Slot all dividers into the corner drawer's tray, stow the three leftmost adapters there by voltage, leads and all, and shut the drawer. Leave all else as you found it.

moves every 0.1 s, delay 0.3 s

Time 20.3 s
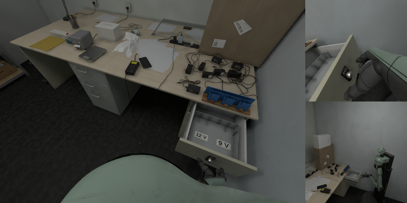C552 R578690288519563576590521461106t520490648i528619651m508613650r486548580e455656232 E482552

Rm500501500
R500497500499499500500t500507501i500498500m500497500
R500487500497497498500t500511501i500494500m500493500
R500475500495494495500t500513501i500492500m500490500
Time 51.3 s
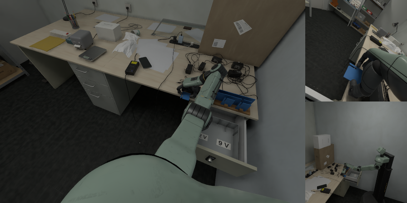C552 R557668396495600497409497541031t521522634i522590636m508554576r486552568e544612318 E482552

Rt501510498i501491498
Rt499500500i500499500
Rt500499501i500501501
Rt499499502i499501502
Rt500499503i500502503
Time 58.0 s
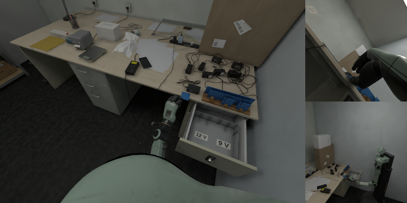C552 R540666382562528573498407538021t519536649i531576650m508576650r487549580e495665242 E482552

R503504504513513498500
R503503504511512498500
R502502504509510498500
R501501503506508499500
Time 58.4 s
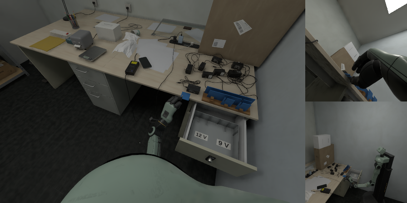C552 R542668383574513566503401517021t519536649i531576650m508576650r487549580e496664256 E482552

R501501502504506499500
R501500501
hold
R501500500500501500500
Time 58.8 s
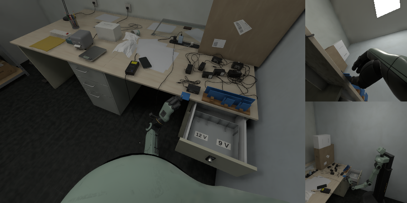C552 R543669384583502555501400502021t519536649i531576650m508576650r487549580e496661271 E482552

hold
R500500500
hold
hold
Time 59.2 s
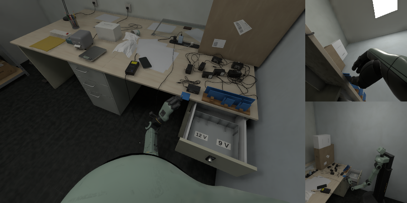C552 R544669384585500553500400500021t519536649i531576650m508576650r487549580e496660274 E482552

R509499505
R517499509
R517500510
R513500508
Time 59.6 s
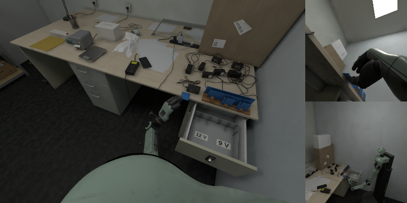C552 R544669384585500552500400500021t519536649i531576650m508576650r487549580e496660275 E482552

R511500507
R509500506
R505500503
hold
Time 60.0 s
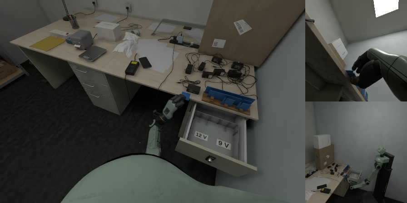C552 R551669388585500552500400500021t519536649i531576650m508576650r487549580e498658280 E482552

R500499500
Rt500505500i500496500m500497500
Rt500506500i500494500m500495500
Rt500506500i500494500
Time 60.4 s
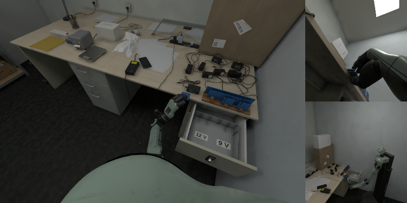C552 R553669390585500552500400500021t519536649i531576650m508576650r487549580e499657282 E482552

Rt500506500i500494500m500495500
Rt500505500i500494500m500495500
Rt500505500i500494500m500495500
Rt500505500i500494500m500495500
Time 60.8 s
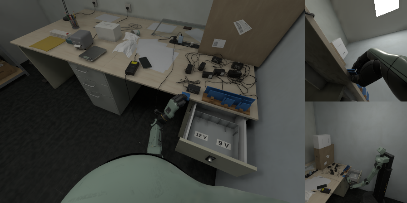C552 R553669390585500552500400500010t519542649i531570650m508572650r487549580e499657282 E482552

Rt500501499i499498499m500495500
Rt500505498i499496498m500499499
Rt501513495i498493497m499497497r500500498
Rt502520493i498490497m499495496r500500496
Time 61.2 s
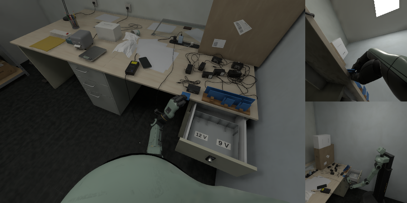C552 R553669390585500552500400500002t519545650i532565651m509567650r487549580e499657282 E482552

Rt502521492i497489496m499492496
Rt502520493r500500496
Rr500500497
Rr500500497
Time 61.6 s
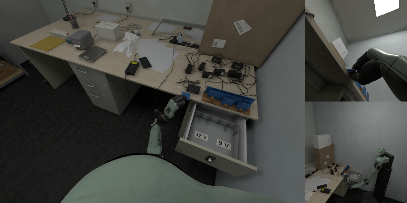C552 R553669390585500552500400500000t519547649i531564651m508566649r487549577e499657282 E482552

Rr500501497
hold
R500497499r500501497
R499490498
R500482495499499500500r500501497
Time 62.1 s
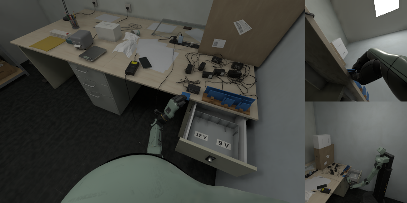C552 R553669390585500552500400500000t519547649i531564651m508565649r487549573e499657282 E482552

R500476492498499500500
R501476492495497500500
R503483494490494501500r500501499
R505488494486492500500
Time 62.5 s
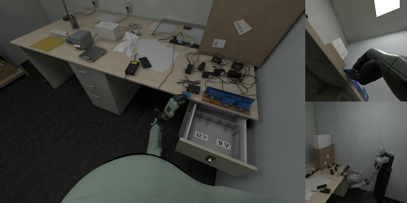C552 R553664389585501553500400501000t519547649i531564650m508565649r487550569e499659277 E482552

R506488493484491498500
R507486492484491497500
R508484491485491496500
R510484490485492494500
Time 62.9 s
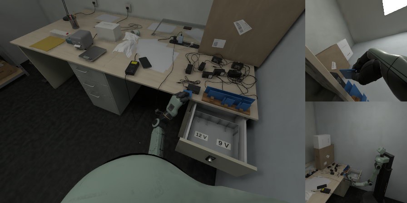C552 R554657386581510558501401516000t519547649i531564650m508566649r486551568e498663261 E482552

R512486488485493493500
R514489487485493493500
R515494486485494493500
R517500484484495494500
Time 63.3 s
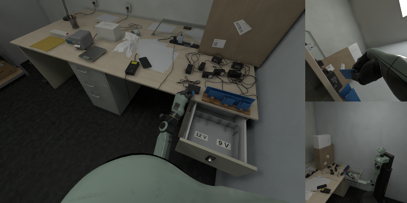C552 R557650383574520564491408539000t519547649i531564650m508566649r486552568e497665249 E482552

R518503483484495494500
R519506483484495493500
R520510484484494494500
R521512485484494495500
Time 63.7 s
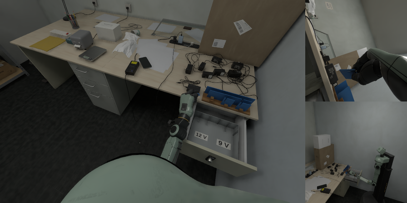C552 R564648376570529565478422559000t519547649i531564650m508566649r486552568e495665243 E482552

R519513486485493495500
R517514489485492495500
R515515492485491495500
R514516494485490496500
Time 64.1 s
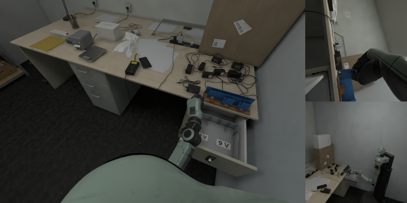C552 R572652370568537563467439572000t519547649i531564650m508566649r486552568e496665244 E482552

R512516495486489497500
R510515497486488498500
R509515499487488499500
R508515501487487499500
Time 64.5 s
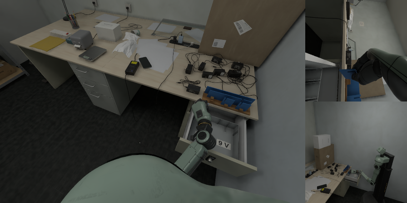C552 R579660365562547563450462578000t519547649i531564650m508566649r486552568e502665249 E482552

R507513501488486499500
R507511500489486500500
R506509500489486501500
R505507501489485501500
